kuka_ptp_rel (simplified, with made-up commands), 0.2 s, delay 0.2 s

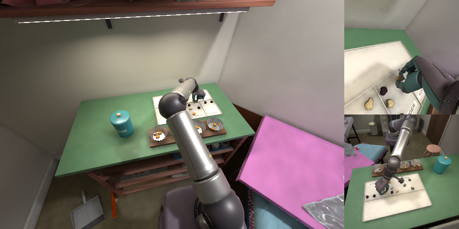R joints -25 65 -49 64 19 40 46, 740 -64 44, 0 -1 -100, 63 -77 0, 8, tips 15 29 124, 16 61 125, 6 44 68, -10 40 60, -22 40 55. Torso joints 646. Base. Camera 23 151 691, 67 -3 -74, -5 -100 0

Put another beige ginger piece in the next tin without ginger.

PTP_REL {A1 -5.31, A2 -8.11, A3 -0.12, A4 13.35, A5 -1.96, A6 -7.19, A7 -4.40}
GRIP(0.0)
